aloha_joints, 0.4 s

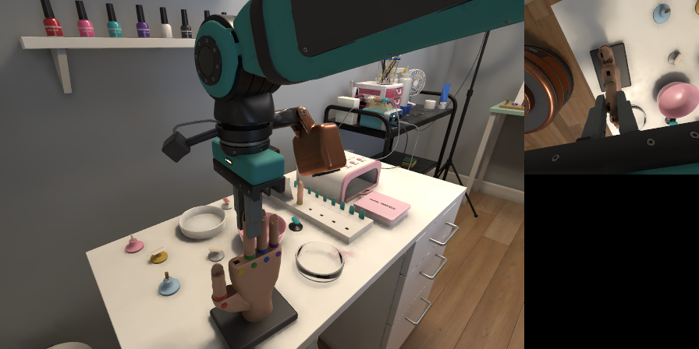R joints 0 5 100 0 75 99, 700 4 201, 0 -1 -100, 99 -15 0, 15. Camera 440 208 435, 68 -60 -42, -67 -74 -1
[-0.008, 0.085, 1.753, -0.006, 1.301, 1.729, 0.14]

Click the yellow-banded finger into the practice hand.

[-0.008, 0.085, 1.747, -0.006, 1.308, 1.728, 0.30]
